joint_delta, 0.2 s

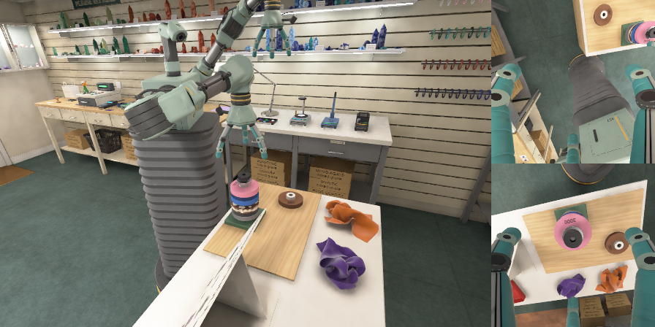R joints 115 75 -93 121 -121 132 152, 358 -385 291, 0 0 -100, 88 48 0, 142, tips 0 -82 147, 71 41 147, -71 41 147. L joints 141 -5 -109 45 -94 143 -95, 452 -31 557, 0 0 -100, 0 -100 0, 142, tips 0 82 147, 71 -41 147, -71 -41 147. Torso joints 475. Base. Camera 439 -1125 604, -9 89 -44, 100 8 -3

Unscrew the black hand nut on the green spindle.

R471508501513501467521488t500512500i490494500m510494500 L500500500499500500500500
